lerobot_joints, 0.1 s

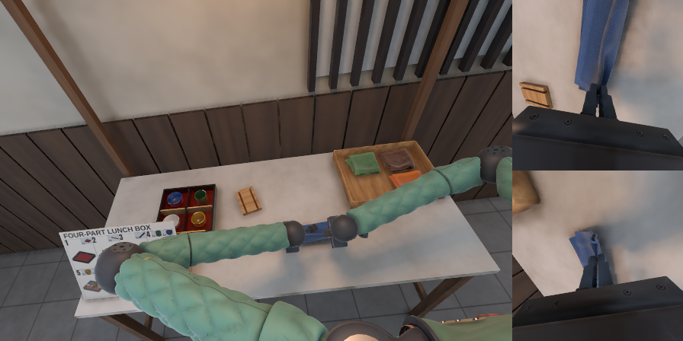R joints 74 16 -108 115 -137 84 19, 577 124 868, 40 0 -92, -92 0 -40, 5. L joints 78 64 -115 131 34 -63 -4, 576 295 869, 40 1 -91, -91 -1 -40, 6. Torso joints 798. Base. Camera 46 353 1878, 67 4 -74, -6 -99 -10
{"right_j1.pos": 74.0, "right_j2.pos": 15.6, "right_j3.pos": -108.3, "right_j4.pos": 115.2, "right_j5.pos": -137.3, "right_j6.pos": 84.0, "right_j7.pos": 18.6, "right_grip.pos": 5, "left_j1.pos": 77.6, "left_j2.pos": 64.4, "left_j3.pos": -115.2, "left_j4.pos": 130.7, "left_j5.pos": 33.8, "left_j6.pos": -63.2, "left_j7.pos": -4.5, "left_grip.pos": 6, "t1.pos": 798.1, "forward.pos": 0.0, "left.pos": 0.0, "turn_left.pos": 0.0}

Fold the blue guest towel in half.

{"right_j1.pos": 72.5, "right_j2.pos": 14.8, "right_j3.pos": -110.4, "right_j4.pos": 116.4, "right_j5.pos": -142.5, "right_j6.pos": 85.7, "right_j7.pos": 21.7, "right_grip.pos": 6, "left_j1.pos": 74.1, "left_j2.pos": 65.1, "left_j3.pos": -115.7, "left_j4.pos": 131.9, "left_j5.pos": 25.7, "left_j6.pos": -63.1, "left_j7.pos": -0.6, "left_grip.pos": 6, "t1.pos": 798.0, "forward.pos": 0.0, "left.pos": 0.0, "turn_left.pos": 0.0}
